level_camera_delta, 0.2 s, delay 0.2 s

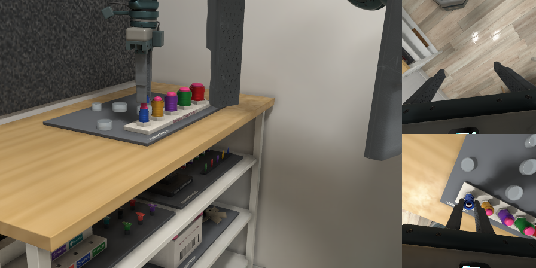R -131 248 1074, 0 100 0, 15 1 99, 26. L 64 74 298, 0 100 0, 62 0 -79, 128. Base. Camera 341, 1 30 95, 100 -3 0

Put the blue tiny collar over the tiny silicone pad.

R500511500500500500474 L500500500500500500500 B500500500
